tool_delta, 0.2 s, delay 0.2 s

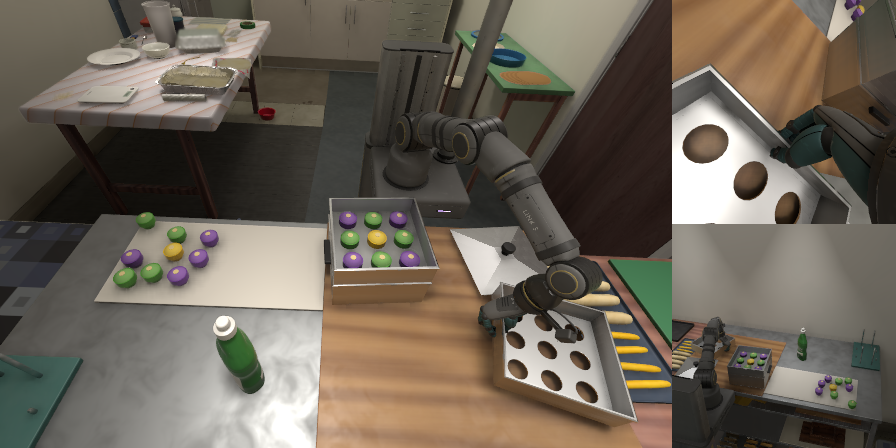R 381 637 292, 31 95 -10, -90 32 30, 0, tips 13 33 104, 21 44 106, 6 45 105. Base. Camera 1554, 3 73 68, 100 -4 0

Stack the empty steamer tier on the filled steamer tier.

R500491469503500499500t505536477i494481489m498483489 B500500500
